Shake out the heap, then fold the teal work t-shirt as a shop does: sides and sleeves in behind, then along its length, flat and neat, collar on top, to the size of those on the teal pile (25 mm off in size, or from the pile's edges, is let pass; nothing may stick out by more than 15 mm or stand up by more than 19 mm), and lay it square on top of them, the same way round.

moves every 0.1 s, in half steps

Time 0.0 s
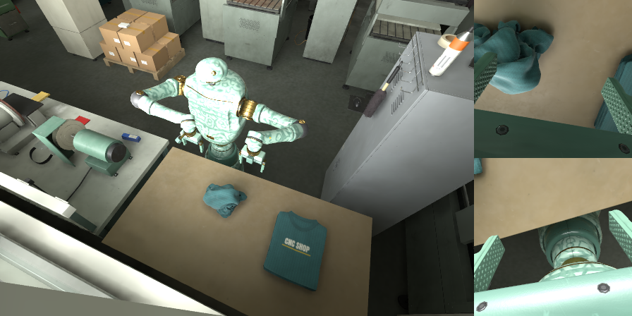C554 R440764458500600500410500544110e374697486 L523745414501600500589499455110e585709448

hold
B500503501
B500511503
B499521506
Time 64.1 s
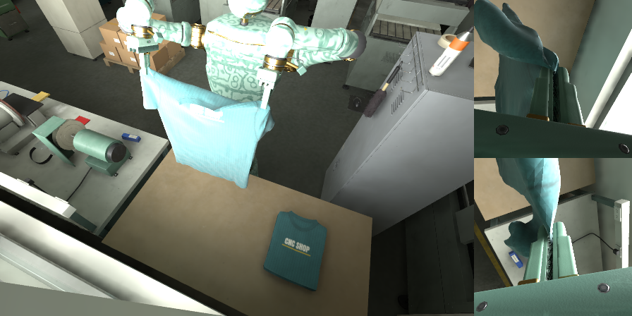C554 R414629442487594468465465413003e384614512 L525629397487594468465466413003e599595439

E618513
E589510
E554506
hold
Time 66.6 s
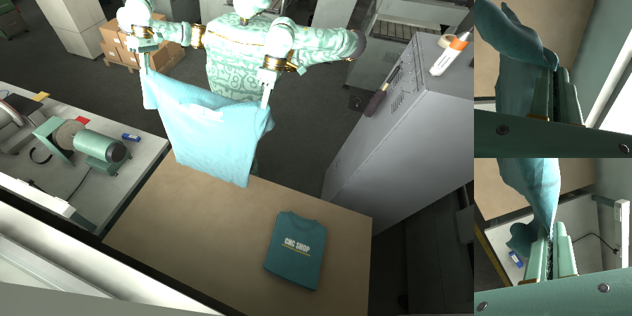C554 R414629442487594468465465413003e384614512 L525629397487594468465466413003e599595439

E456502
E423504
E396505
E385506
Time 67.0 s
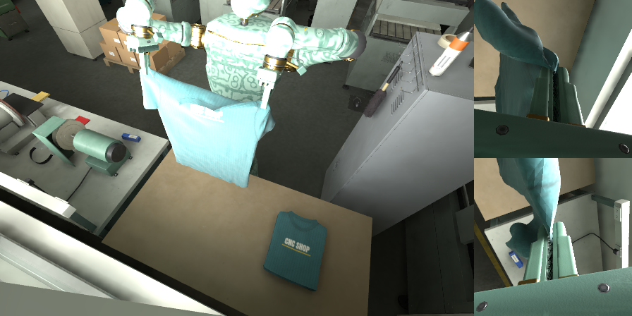C554 R414629442487594468465465413003e384614512 L525629397487594468465466413003e599595439

E392506
E416504
hold
hold
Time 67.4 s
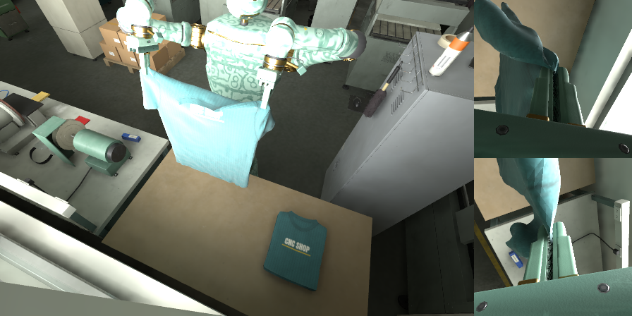C554 R414629442487594468465465413003e384614512 L525629397487594468465466413003e599595439

hold
hold
hold
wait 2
R504500501 L502500500
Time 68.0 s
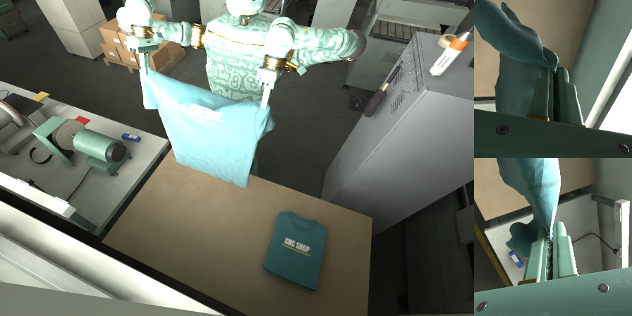C554 R414629442487594468465465413003e384614512 L525629397487594468465466413003e599595439

R508500502502502500500 L507500497
R514500503502502498500 L513500495498502498500
R522500503503502497500 L518502492499502496500
R530504505503504497500 L523504489501502494500
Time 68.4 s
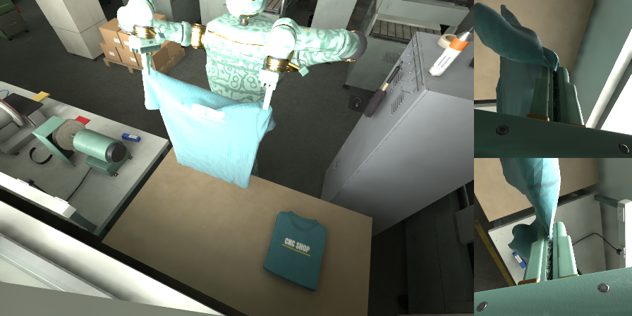C554 R416630442488594469463467413003e385612511 L527629396488594468463466413003e600596439

R536506504503504497500 L528506486501504494500
R546506504503506495500 L535506481500506492500
R552506506506506493500 L541506481500506490500e513506505
R558506507506506491500 L546508478501504488500e513506505
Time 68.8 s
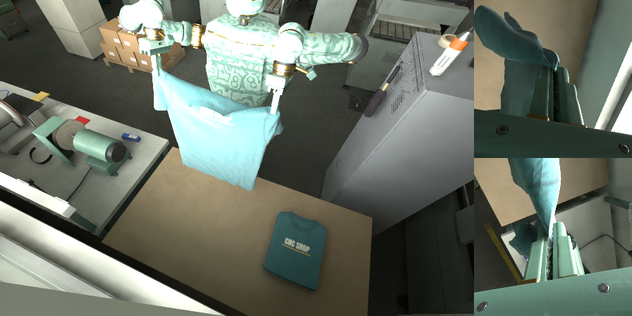C554 R426632443490596473458471414003e388609508 L534631392493595469458469415003e602598439

R560506507506508491500 L546508478499506487500e514510501
R560508507506508493500 L545508475499506487500e514512501
R562508506506508493500 L545510475501506488500
R562508506506508491500 L545510475501506488500
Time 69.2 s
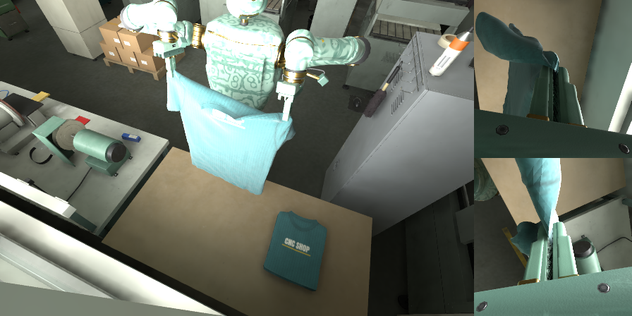C554 R440633445494597477452477416003e393605503 L544633387500595469451473417003e605601439

R562508506506508491500 L546508476500506490500
R562508508506506491500 L546508478500506490500
R564508508506506491500e525494471 L544508477499506487500
R564508506506508491500 L544508477499506487500
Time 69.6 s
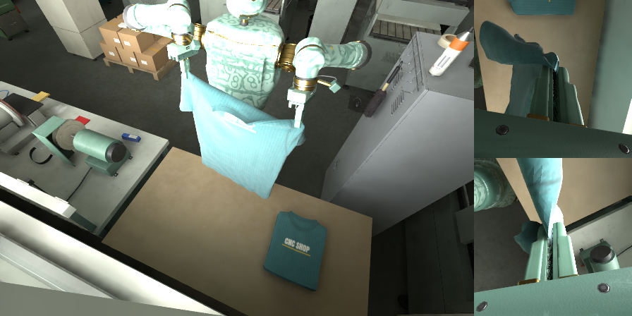C554 R452635446498598482446483417003e398603497 L553635382505595470446477419003e607604439

R562508506506508491500 L544508477501506488500
R562506506506508493500 L544508477501506488500
R564506506506508493500 L542508477501508488500
R566508507506508491500 L544508477499508487500
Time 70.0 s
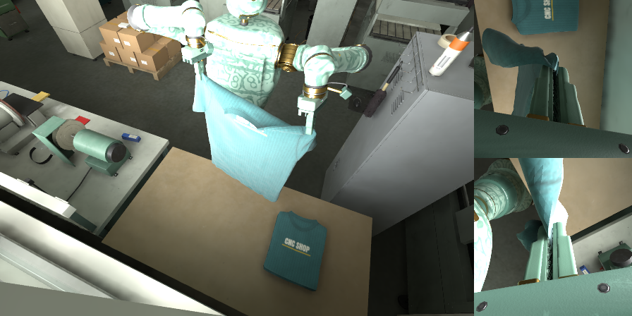C554 R468637447503599487440491421003e406600491 L564637376513595470439483422003e609607438

R565508504506508491500 L544508477499506487500
R565508504504508491500 L542508477501506488500
R565508504504508491500 L542508479500506490500
R565508504506508491500 L542508479498506489500
